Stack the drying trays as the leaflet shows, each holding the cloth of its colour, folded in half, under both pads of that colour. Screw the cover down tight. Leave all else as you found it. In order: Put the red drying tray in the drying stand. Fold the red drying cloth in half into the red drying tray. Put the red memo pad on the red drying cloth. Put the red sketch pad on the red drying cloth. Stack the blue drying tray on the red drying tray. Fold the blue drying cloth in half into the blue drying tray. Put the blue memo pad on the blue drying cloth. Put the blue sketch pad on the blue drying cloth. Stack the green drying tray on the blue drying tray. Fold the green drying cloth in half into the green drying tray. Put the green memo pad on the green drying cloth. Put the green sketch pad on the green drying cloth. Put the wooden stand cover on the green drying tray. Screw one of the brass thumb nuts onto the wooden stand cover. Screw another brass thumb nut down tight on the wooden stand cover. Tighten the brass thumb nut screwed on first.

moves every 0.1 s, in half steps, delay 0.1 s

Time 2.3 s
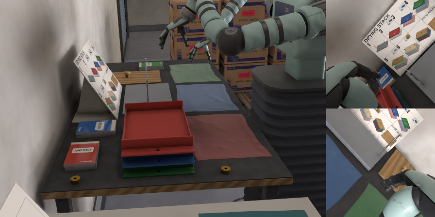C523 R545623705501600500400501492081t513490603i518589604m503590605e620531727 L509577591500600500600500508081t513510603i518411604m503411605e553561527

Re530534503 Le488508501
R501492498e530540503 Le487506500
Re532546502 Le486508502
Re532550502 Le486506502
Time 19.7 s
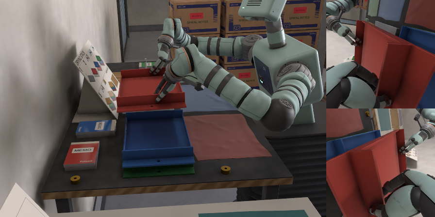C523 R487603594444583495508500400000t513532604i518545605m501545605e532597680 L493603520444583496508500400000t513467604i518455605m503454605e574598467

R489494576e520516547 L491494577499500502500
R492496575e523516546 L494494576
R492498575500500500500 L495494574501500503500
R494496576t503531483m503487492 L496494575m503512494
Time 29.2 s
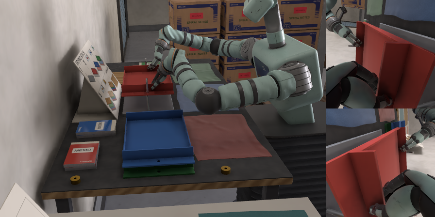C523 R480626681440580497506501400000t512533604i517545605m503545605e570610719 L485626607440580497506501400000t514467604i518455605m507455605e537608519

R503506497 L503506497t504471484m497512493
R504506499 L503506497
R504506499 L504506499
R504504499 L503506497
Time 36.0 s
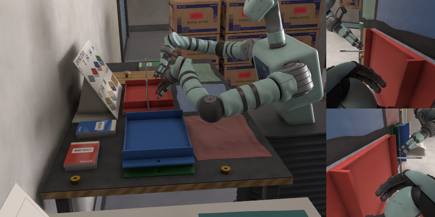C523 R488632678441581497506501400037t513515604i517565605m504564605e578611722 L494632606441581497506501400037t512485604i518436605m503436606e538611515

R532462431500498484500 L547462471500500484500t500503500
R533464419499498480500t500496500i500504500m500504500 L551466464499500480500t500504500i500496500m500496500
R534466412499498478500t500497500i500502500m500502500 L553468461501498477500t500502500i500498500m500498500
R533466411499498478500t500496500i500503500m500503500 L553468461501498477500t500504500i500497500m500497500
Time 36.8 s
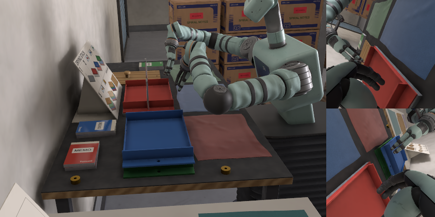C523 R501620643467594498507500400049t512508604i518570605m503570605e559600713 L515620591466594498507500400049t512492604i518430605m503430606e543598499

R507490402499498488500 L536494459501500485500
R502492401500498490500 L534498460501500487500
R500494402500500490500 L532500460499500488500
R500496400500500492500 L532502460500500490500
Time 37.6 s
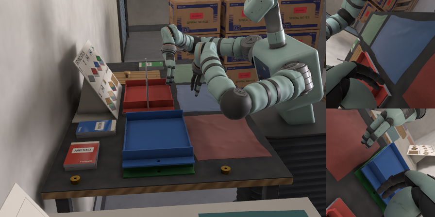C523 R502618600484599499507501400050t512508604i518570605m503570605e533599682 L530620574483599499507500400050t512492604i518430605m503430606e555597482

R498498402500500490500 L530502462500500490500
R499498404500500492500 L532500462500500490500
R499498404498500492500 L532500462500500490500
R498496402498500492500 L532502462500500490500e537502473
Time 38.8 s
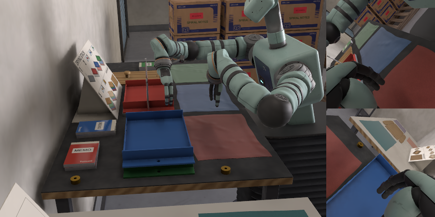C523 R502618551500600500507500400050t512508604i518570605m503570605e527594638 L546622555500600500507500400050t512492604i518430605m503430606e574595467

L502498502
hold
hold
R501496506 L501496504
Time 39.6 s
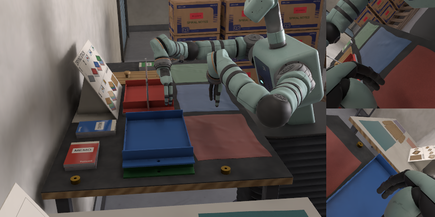C523 R501618552500600500507500400050t512508604i518570605m503570605e527594638 L546622555500600500507500400050t512492604i518430605m503430606e574595467

hold
B496501500
B484505500
B469510500
B458513500
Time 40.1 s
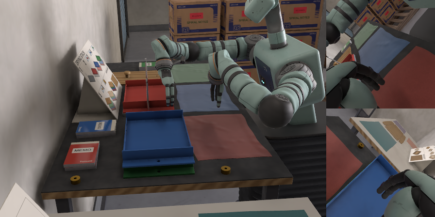C523 R507619551501600500507500400050t512508604i518570605m503570605e534594637 L551623554501600500507500400050t512492604i518430605m503430606e581594465

B454514500
B457514500
B467511500
R487506505 B482506500
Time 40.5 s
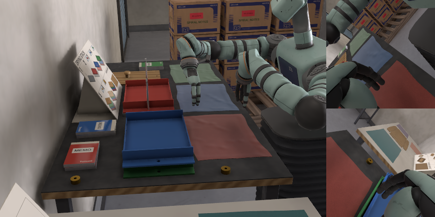C523 R529617545500600500507500400050t512508604i518570605m503570605e552594632 L573622549499600500507501400050t512492604i518430605m503430606e599595461

hold
hold
hold
hold
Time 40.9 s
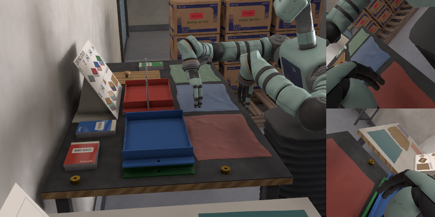C523 R527619546501600500507500400050t512508604i518570605m503570605e553595632 L571623549500600500507500400050t512492604i518430605m503430606e600595461

hold
hold
hold
hold
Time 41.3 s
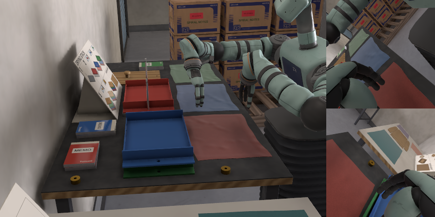C523 R528618545500600500507500400050t512508604i518570605m503570605e554594632 L573622549500600500507500400050t512492604i518430605m503430606e601595461

hold
L502498502
R505502503 L504502501
R503512503 L503510503
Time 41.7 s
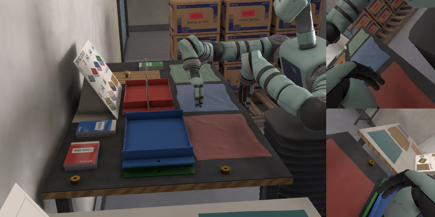C523 R528619546500600500507500400050t512508604i518570605m503570605e553595632 L572623549500600500507500400050t512492604i518430605m503430606e601595461

R501524504 L501520504
R501534504 L500528502
R503544503500502500500 L502536502
R503550503 L503544503500502500500
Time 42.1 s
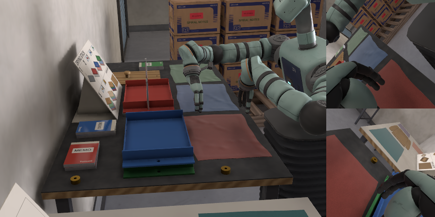C523 R528627546500600500507500400050t512508604i518570605m503570605e553600633 L572629549500600500507500400050t512492604i518430605m503430606e601599461

R503550503 L503546503
R503552505 L501544504
R503552505 L501544504
R501550506500502500500 L501544504498502500500
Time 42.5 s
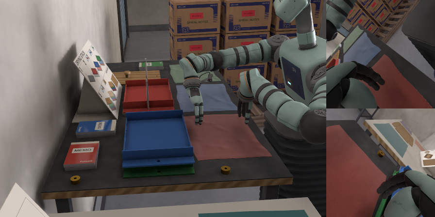C523 R528639546500600500507500400050t512508604i518570605m503570605e554608635 L572640549500600501507501400050t512492604i518430605m503430606e602606461

R501544504 L503538503
R503538503 L502532502
R503526503 L502522502
R502514502 L503514503
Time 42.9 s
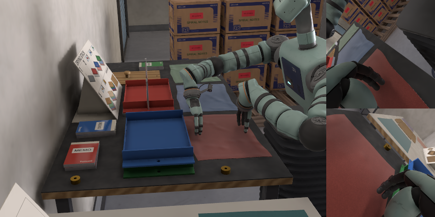C523 R528648547501600500506500400050t512508604i518570605m503570605e555613635 L572648549500600500506500400050t512492604i518430605m503430606e602611461

R502506502
L500498502
hold
hold
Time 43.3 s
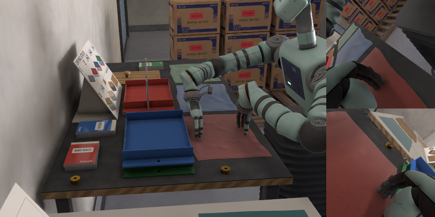C523 R528649547500600500506500400050t512508604i518570605m503570605e555614635 L572649549500600500506500400050t512492604i518430605m503430606e602611461

L502498502
R503498503 L502500502
R503500503 L502500502
L502502502
R502498502 L502502502
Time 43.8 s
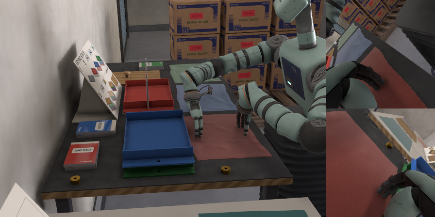C523 R528650547500600500506500400050t512508604i518570605m503570605e555614635 L572650549500600500506500400050t512492604i518430605m503430606e603612461

R502500502 L502502502
L500502502
R502498502 L500502502
R502498502 L502502502
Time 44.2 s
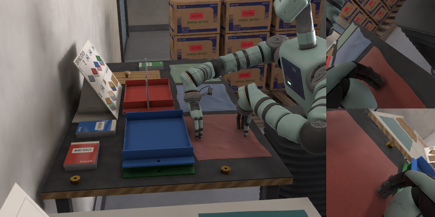C523 R528650547500600500506500400050t512508604i518570605m503570605e555614635 L572651549500600500506500400050t512492604i518430605m503430606e603612461

R502500502 L503502503
L503502503
L502502502m500499500
R501500504
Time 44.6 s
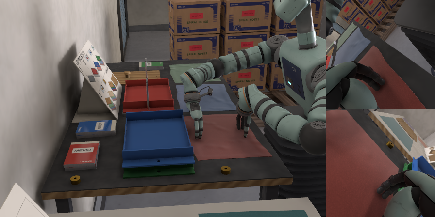C523 R528651547500600500506500400050t512508604i518570605m503570605e555614635 L572652549500600500506500400049t512492604i518430605m503430605e603613461

L500502502i500499500m500498500
hold
hold
R502498502 Li499498500
R502500502 Lt501500501m500498501
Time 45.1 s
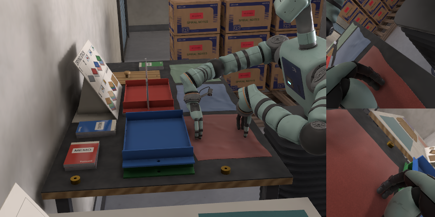C523 R528651547500600500506500400050t512508604i518570605m503570605e555615635 L572652549500600500506500400049t512492604i518430605m503430605e603613461

Lm500497501
R500498502
R500498502 L502504502t501500500
R502500502
R502500502 L502502502
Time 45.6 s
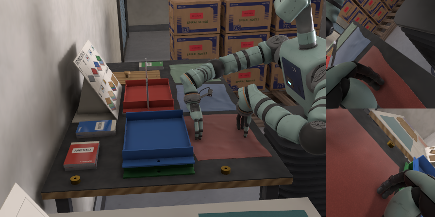C523 R528652547500600500506500400050t512508604i518570605m503570605e556615635 L572652549500600500506500400050t512492605i517429605m503430605e603613461

Lm500496501
R500500502
L500504502500500500500
Rt500504500i500498500m500499500 Lt501498500i500502500m500500501
R500502502t501508500i500495500m500498500 L502502502t501491499i500506500m500503500
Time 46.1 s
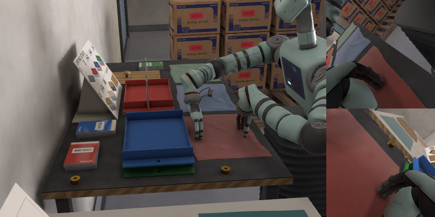C523 R528652547500600500506500400049t512508604i518570605m503570605e556615635 L572652549500600500506500400050t512492605i517429605m503430605e603613461

Rt501511500i500494500m500497500 Lt501484498i500511499m500505499
L500504502t501483498i500511499m500507499
Rt501515498i500492499m500495499 Lt501485498i500511499m500508499
R502502502t501516498i500491499m500494500 Lt501492499i500509499
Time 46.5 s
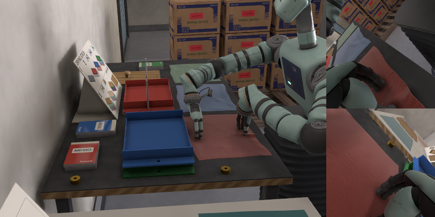C523 R528652547500600500506500400040t513513605i518564605m504567605e556615635 L572652550500600500506500400029t513477603i517435605m503437604e603613461

Rt501518496i500490498m500493499 Lt500498499m500503500
Rt501513498i500494499m500495500 Lt500505501i500504500m500499501
Rt500505499i500497500m500496500 Lt499509501i500501500m500497501
Rt500499501i500500501 L502504498t499510502i500501501m500496501
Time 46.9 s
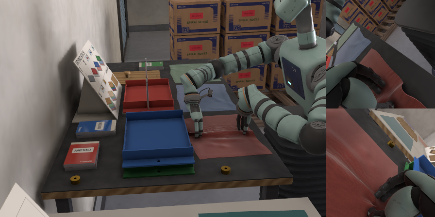C523 R528652547500600500506500400019t514527602i518557604m504562604e556615635 L572652550500600501506501400030t513479603i517434605m503438605e603613461

Rt500497501 Lt499508501i500501500
Rm500497500 Lt500507501m500497501
R500502502t500497501i500501500m500498500 Lt500501500m500499500
Rt499495501i500503500m500499500 Lt500503501i501504500m500501500
Rt499493501i500505501m500501501 Lt500502500i500501500m500500501
Rt499492501i500505501m500502501 Lt500497500i500504500m500501500
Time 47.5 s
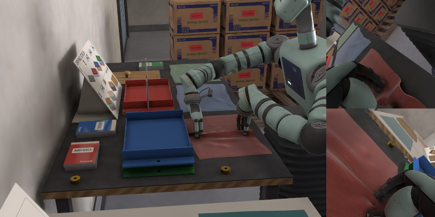C523 R528652547500600500506500400023t513524604i517558605m503561605e556615635 L572652550500600500506500400033t513481604i517434605m503437605e603613461

Rt499491501i500505501 L502504500t500493499i500506499m500503499
Rt500492501i500505501m500502501
Rt500492501i500505501 Lt501494499i500505500m500502500
Ri501506501m500503501 Lt501495499
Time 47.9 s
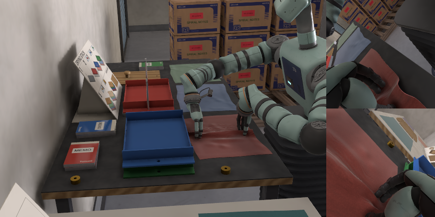C523 R528652547500600500506500400030t513518604i517560605m503561605e556615635 L572652549500600500506500400030t512480604i517436605m503439604e603613461

Rt500496500i501503500m500501500 Lt501491499i500506500m500502500
Lt501490498i500508499m500503499
Rt500502500i500498500m500499500 Lt501486496i500512498m500505499
R500502502t501512498i500492499m500496499 Lt501490497m500505499
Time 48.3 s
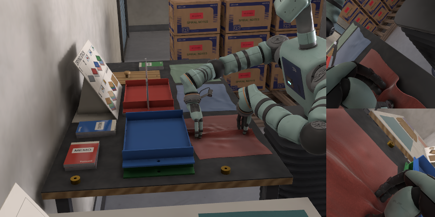C523 R528652547500600500506500400032t513517604i518561605m504562605e556615635 L572652550500600500506500400018t514470602i517438605m503442604e603613461

Rt502521495i499486497m500493499 Lt500496499i500510498
Rt502526492i499482495m500492498 L502506498t499502501i500507499m500501500
Rt502520492i499483494m500492497 Lt499503502m500501501
Rt501509497i500491498m500494499 L502504498t499504502i500505500m500500501
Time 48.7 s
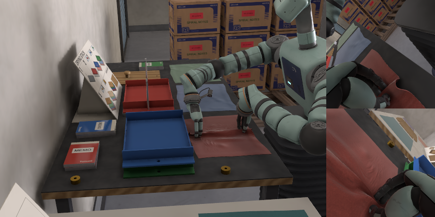C523 R528652547500600500506500400003t514537600i517550603m504555603e556615635 L572652550500600501506501400009t514465601i517441605m503445603e603613461

Rt500502500i500495499m500498500 Lt500504502
R502502502t499498501i500497500m500499501 Lt500504501i500504499
Rt499497502i500498500 Li500504500
Rt499495502i500500501 Lt500503501i500503500
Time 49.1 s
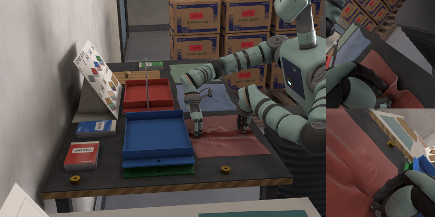C523 R528652547500600500506500400003t514535601i517549604m504553603e556615635 L572652550500600501506501400014t513469603i517441605m503446604e603613461

R500504502m500500501 Lt500499500i500506499m500501500
Rt499495502i501503501m500501501 Lt500495499i500508499m500502500
Rt499495502i501504501m500500501 Lt501489496i500512497m500504499
Rt500495502 L502504498t502484493i500516496m500506498
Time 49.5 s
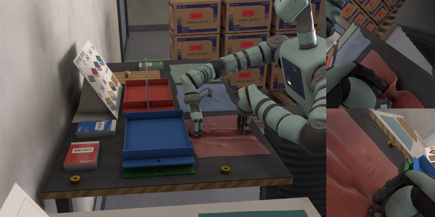C523 R528652547500600500506500400007t513531603i517549604m504552604e556616635 L572652550500600501506501400011t513468603i517441605m503447604e603613461

Rt500496501m500502501 Lt503480490i500521493m500508497
Rt500503499i500498500m500499500
Rt501509497i500494498m500498499 Lt501487494i499515495
R502502502t501513496i499492498m500497499 L500504500t501489495i499513496
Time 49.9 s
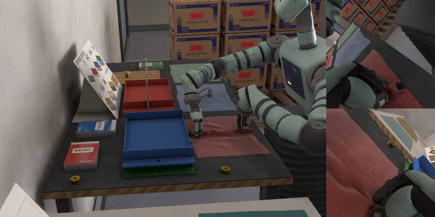C523 R528652547500600500506500400007t513531603i518549604m504552604e556615635 L572652550500600500506500400000t514459599i518448604m503451603e603613461

Rt501510496 Lt501491496i499512496m501504499
R501502504t501507498i500494498 Lt500494498i499510497m501503500
Rt502513495i500490496m500496499 Lt501491496i499512496m500504499
hold
Rt503521489i499484492m500493497 L500504500t502484491i499518493m500507497
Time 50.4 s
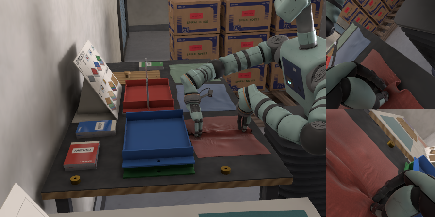C523 R528652547500600500506500400000t514536602i518548605m504549603e556615635 L572652550500600500506500400000t515459600i518448604m503452604e603613461

Rt503524487i499481491m500493497 Lt502482490i498519492m501508496
hold
Rt503524487m501494498 L502504500t502481489
Rt504524486i500480490m501493497 Li502520492
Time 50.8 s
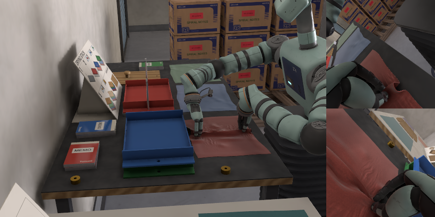C523 R529652547500600500506500400000t513537602i516548605m503547603e556616635 L573652550500600500505500400000t513459600i514448604m504453604e603613461

R498504502
Ri500479490m500493497
Lm500508497
Lt504480489
Rt503525486 L498504500m500508496
Li502520491
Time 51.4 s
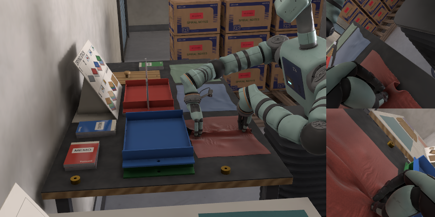C523 R528652547500600500506500400000t514537602i517548605m503546603e556615635 L573652550500600500505500400000t513459600i514448605m503453604e603613461

Rm501493497 L498502500t504480488i502521491
R500500502i499479490 L500500502t503480488
R501494504 L504494501m501508496
R503488503t503525485 L504486501
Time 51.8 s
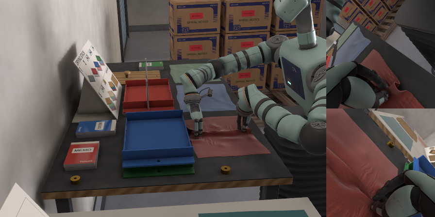C523 R528652547501600500506500400000t514537602i518548605m504546603e555615635 L572651549500600500506500400000t514458600i520450605m504454604e603613461

R505478503i498479489 L504476501
R505468503m500493497 L505470503t502480488
R504460501t503525485i498479490 L505464503
R504456501 L504458501
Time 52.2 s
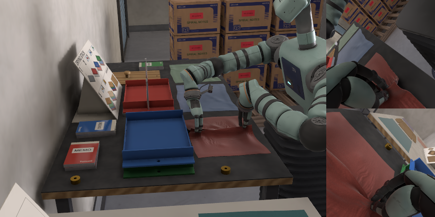C523 R529646547500600500506500400000t514537602i518547605m505545603e555612635 L573645550500600500506500400000t515458600i520450605m504454604e602609461

R503452503 L502452502
R503448503t503526485i498479489m499493497 L503446503
R502444502 L503444503
R504442501 L504444501
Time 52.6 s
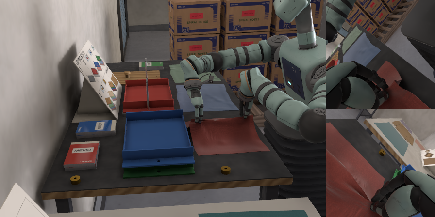C523 R529635547500600500506500400000t514537603i518547605m503544603e554605635 L573634550500600500506500400000t515458600i520450605m504454604e601601461

R505442503t503527485i498478489 L502444502
R503444503 L503444503
R501444504 L503444503
R502442502t504527484m501493496 L502444502
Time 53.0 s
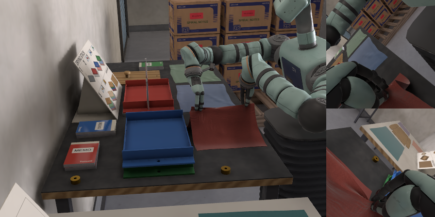C523 R529623547500600500506500400000t513538603i517547606m503544603e553598634 L573622550500600500506500400000t515458600i520450605m504454604e600594461

R504442501 L504442501
R503444503 L505444503
R503446503 L503448503
R503452503 L503452503
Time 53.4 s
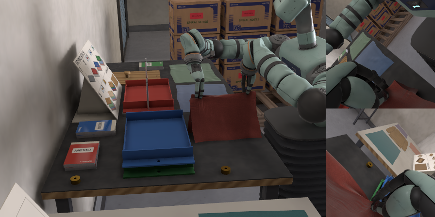C523 R529611547500600500506500400000t513538603i517547606m502544603e553590633 L573610550500600500506500400000t515458600i520450605m504454604e599588463

R502462502 L503462503
R502474502 L502474502
R502486502 L502484502
R502492502
